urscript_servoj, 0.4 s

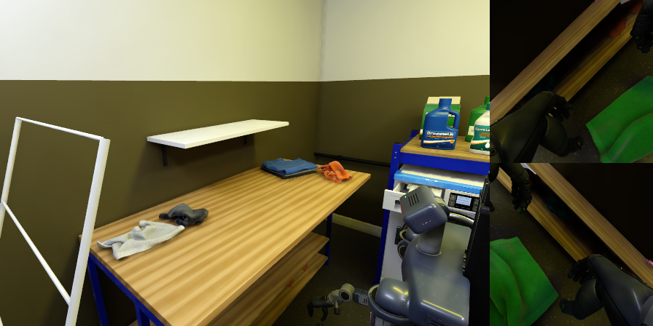R joints 28 -9 -32 88 6 -39 -15, 446 -117 176, 10 3 -99, 96 25 10, 42, tips 15 18 125, 21 75 126, 4 76 125, -13 77 121, -28 78 109. L joints -75 -8 58 86 2 -39 7, 466 125 176, 10 -2 -99, -97 21 -11, 43, tips 15 -18 124, 21 -76 126, 4 -76 125, -13 -77 122, -27 -79 109. Torso joints 70. Base. Camera -8 944 1354, 64 -72 -28, -75 -66 -3
servoj([0.4815, -0.1496, -0.5634, 1.5445, 0.1001, -0.6826, -0.2642]) # right
rq_move(142) # right
set_thumb([0.015, 0.018, 0.125]) # right
set_index([0.021, 0.075, 0.126]) # right
set_middle([0.004, 0.076, 0.125]) # right
set_ring([-0.013, 0.077, 0.121]) # right
set_little([-0.028, 0.078, 0.109]) # right
servoj([-1.3097, -0.1357, 1.0121, 1.4968, 0.0371, -0.6755, 0.1175]) # left
rq_move(141) # left
set_thumb([0.015, -0.018, 0.124]) # left
set_index([0.021, -0.076, 0.126]) # left
set_middle([0.004, -0.076, 0.125]) # left
set_ring([-0.013, -0.077, 0.122]) # left
set_little([-0.027, -0.079, 0.109]) # left
set_torso([0.070])
set_base([0.000, 0.000, 0.0000])

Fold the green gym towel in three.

servoj([0.4837, -0.1522, -0.5668, 1.5753, 0.0943, -0.7109, -0.2582]) # right
set_index([0.021, 0.076, 0.126]) # right
servoj([-1.3146, -0.1385, 1.0184, 1.5282, 0.0400, -0.7061, 0.1170]) # left
set_thumb([0.015, -0.018, 0.125]) # left
set_torso([0.025])
